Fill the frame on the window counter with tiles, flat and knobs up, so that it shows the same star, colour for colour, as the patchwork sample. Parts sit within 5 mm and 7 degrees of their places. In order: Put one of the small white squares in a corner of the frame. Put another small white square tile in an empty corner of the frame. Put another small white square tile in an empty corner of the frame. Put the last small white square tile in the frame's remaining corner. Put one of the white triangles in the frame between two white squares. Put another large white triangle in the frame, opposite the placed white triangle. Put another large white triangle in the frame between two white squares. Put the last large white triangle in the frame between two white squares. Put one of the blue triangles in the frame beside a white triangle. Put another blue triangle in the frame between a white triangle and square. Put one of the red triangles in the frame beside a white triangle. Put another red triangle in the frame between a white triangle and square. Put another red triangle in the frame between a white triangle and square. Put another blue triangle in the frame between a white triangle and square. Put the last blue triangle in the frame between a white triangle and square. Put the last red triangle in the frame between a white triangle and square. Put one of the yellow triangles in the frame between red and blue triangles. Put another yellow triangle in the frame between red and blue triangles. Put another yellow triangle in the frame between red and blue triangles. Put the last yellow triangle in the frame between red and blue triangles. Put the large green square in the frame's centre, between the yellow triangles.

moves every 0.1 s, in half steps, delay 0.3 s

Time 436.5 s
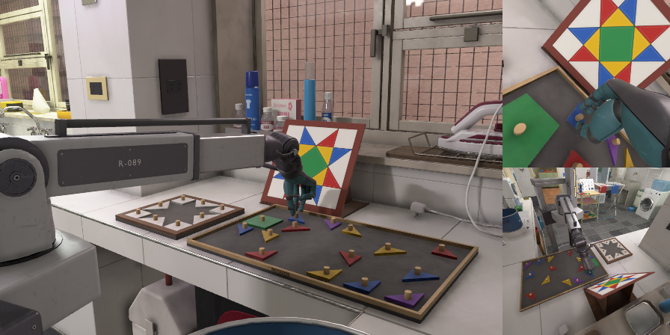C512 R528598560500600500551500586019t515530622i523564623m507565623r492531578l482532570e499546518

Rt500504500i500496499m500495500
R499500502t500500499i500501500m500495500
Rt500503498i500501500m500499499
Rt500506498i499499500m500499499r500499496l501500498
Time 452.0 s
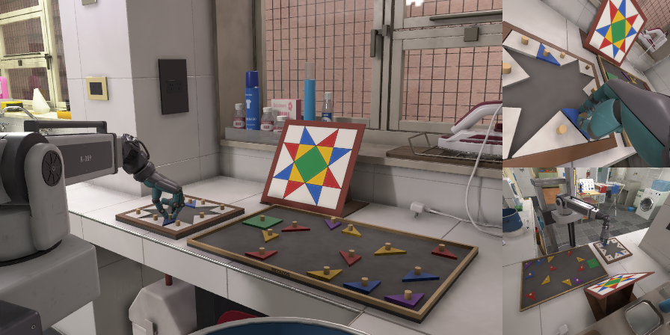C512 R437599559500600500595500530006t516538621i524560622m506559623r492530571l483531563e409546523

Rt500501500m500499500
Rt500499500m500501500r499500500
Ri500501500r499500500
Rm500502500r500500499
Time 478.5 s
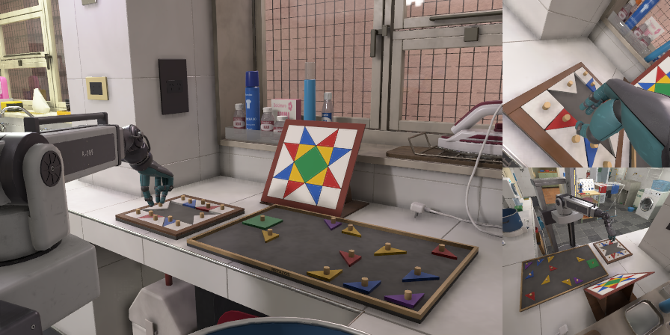C512 R429591570500600500551500586022t515529622i524566623m506566623r492532578l482532570e416539519

R604502461498504499500
R605500460498506499500
R603500459
R600500456501504498500
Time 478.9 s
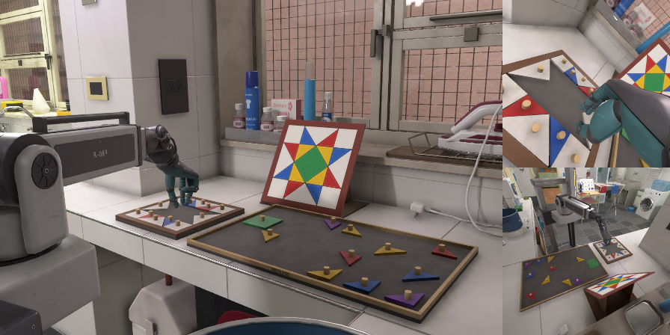C512 R450591563499600500553500585022t515529622i524566623m506566623r492532578l482532570e433539513

R599500451
R598500449498504499500
R598500449498506499500
R596500446
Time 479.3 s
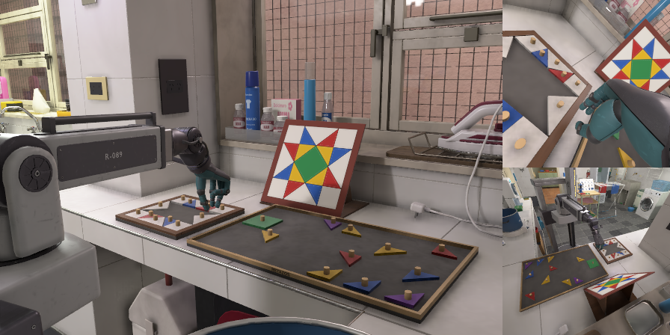C512 R473591553500600500556500583022t515529622i524566623m506566623r492532578l482532570e450539505

R593502443501504498500
R592502441501504498500
R590500440498504499500
R589500438498504499500
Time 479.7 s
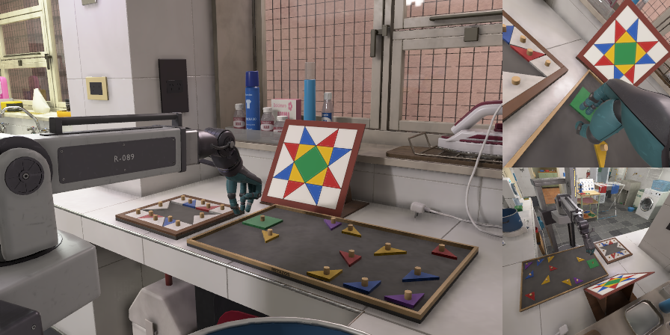C512 R494591541499600500558500581022t515529622i524566623m506566623r492532578l482532570e467539496

R587500435499504497500
R586500433499506497500
R585500430
R583500430500504500500
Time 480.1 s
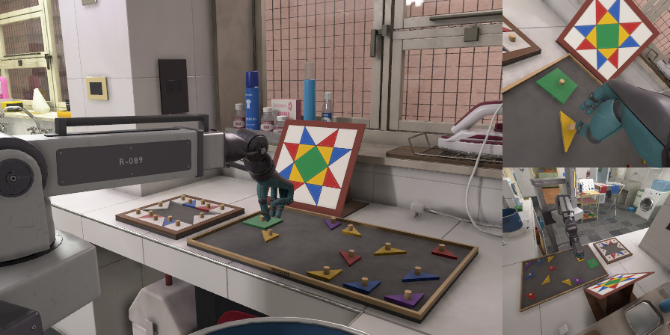C512 R514591527500600500561500580022t515529622i524566623m506566623r492532578l482532570e483539486

R580500426500504500500
R578502426498504499500
R570506430498504499500
R562512436498504499500
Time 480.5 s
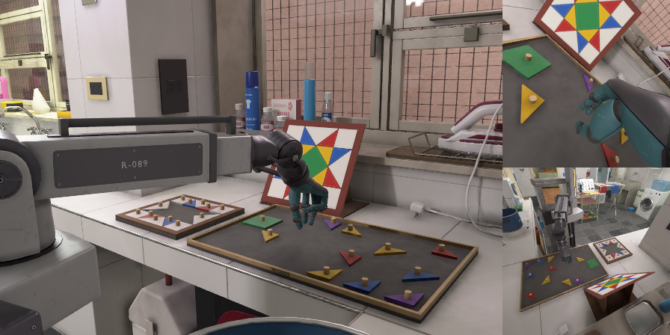C512 R533591511500600501563500578022t515529622i524566623m506566623r492532578l482532570e499539473

R550516447
R538518459
R525516472501502498500
R516510484
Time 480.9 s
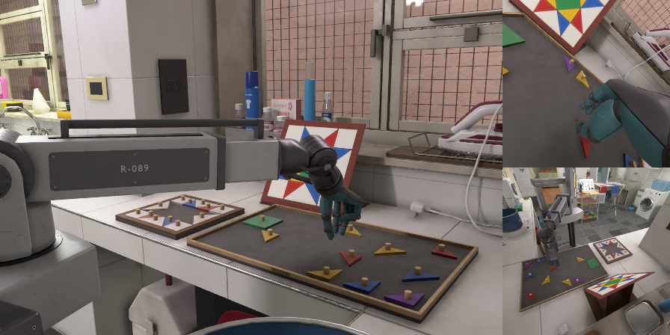C512 R548593495499600500565500576022t515529622i524566623m506566623r492532578l482532570e511541462

R506506494498502499500
hold
R499500502
hold
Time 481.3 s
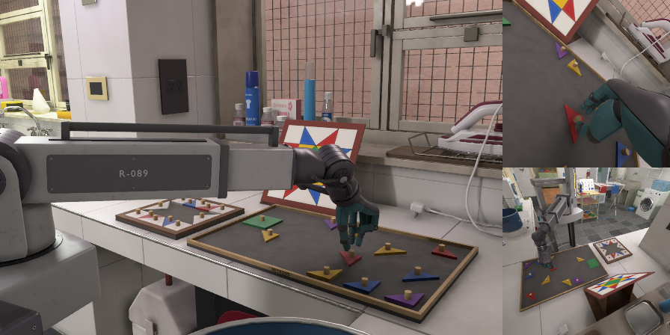C512 R553596489500600501566500575022t515529622i524566623m506566623r492532578l482532570e514543459

hold
hold
R499500504
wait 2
R499500502
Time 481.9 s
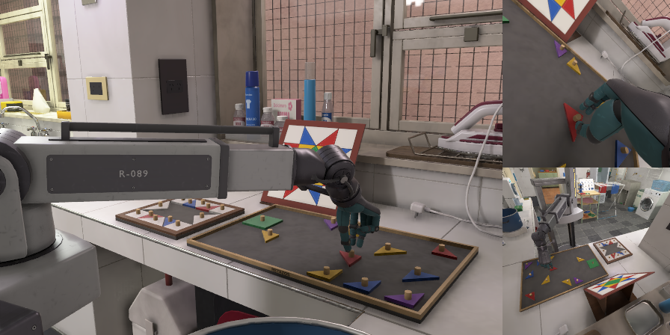C512 R552596489500600500566500575022t515529622i524566623m506566623r492532578l482532570e514543459

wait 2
R501512503
R501522503t500502500i500495499m500497500
R501520503t500505500i500492499m500494500
R499516502t500505500i500494499m500494500
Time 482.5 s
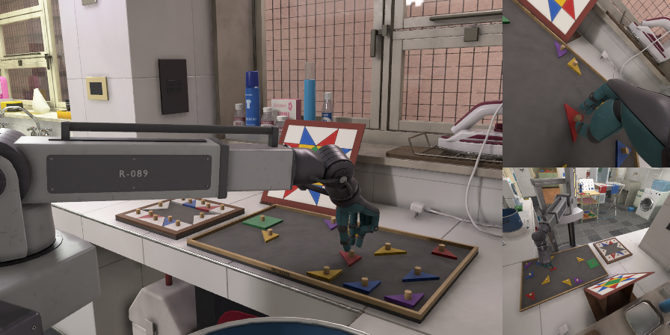C512 R552597489500600500566500575022t515529622i524566623m506566623r492532578l482532570e513544459

Rt500505500m500494500
Rt500504500i500497499m500494499
Rt500504500i500495499m500494500
Rt499500500m500499500
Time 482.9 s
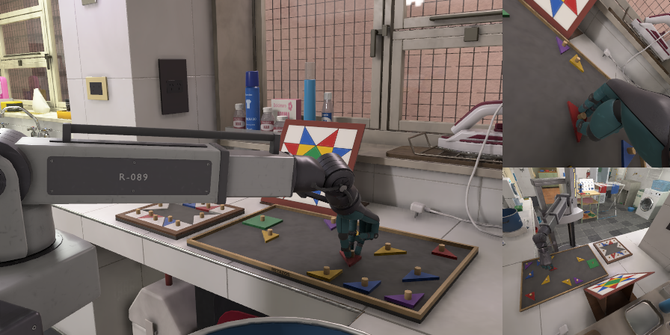C512 R552600490500600500566500575010t515534622i524559622m506559623r492532578l482532570e514547459

Rt500503499i499505501m500498499
Rt500506498m499497498r500499497l501500498
Rt500508497i499502500m499495498r500499496l501499496
Rt500506499i500497500r500499496
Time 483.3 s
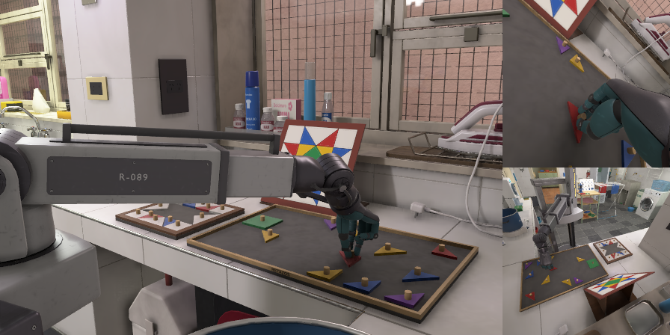C512 R552600490500600500566500575007t515535622i524557622m507557624r492532578l482532570e514547459

Ri500495499r500499496l501499496
Rm501499500r500499496
R501498503r500499496
R501484503i499498499
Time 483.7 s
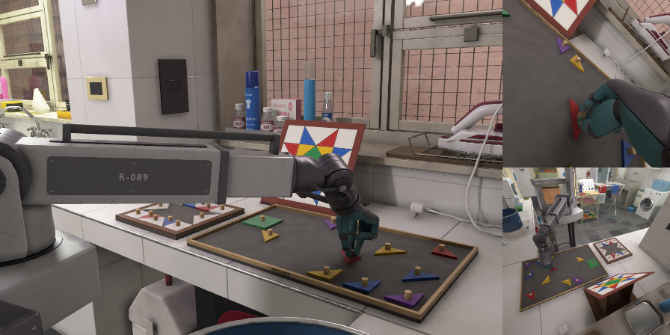C512 R552600490500600500566500575003t515538622i524561623m506553622r492531574l482531566e513547459

R499468502
R497460503
R491460510
R479470521
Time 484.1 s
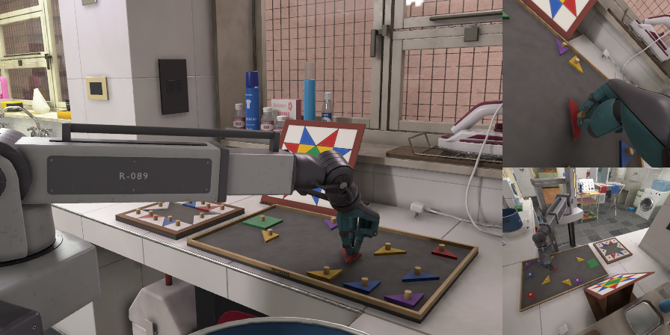C512 R552596490500600500566500575004t515538622i524561622m507553622r492530571l482531564e513544459

R466484533500498500500
R452492548
R440498559500498500500
R431500566500496500500
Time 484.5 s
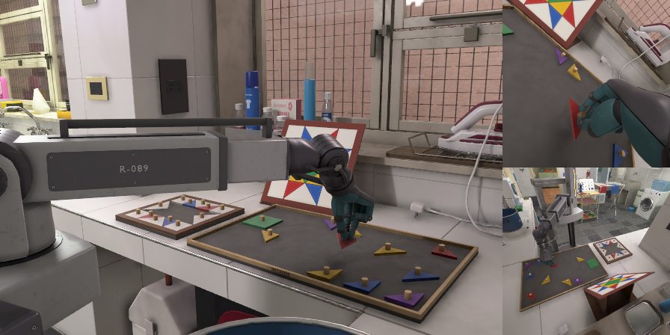C512 R548590494500600500566500575004t515538622i524561622m507553622r492530571l482531564e509538462

R427500572
R425500573501496503500
R425500573501496503500
R425500571500496500500
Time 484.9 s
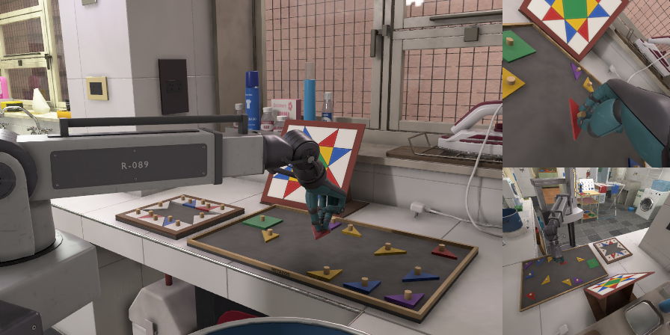C512 R533589508501600500564500577004t515538622i524561622m507553622r492530571l482531564e496538473

R425500571500496500500
R425502573
R425502573501496503500
R425500571
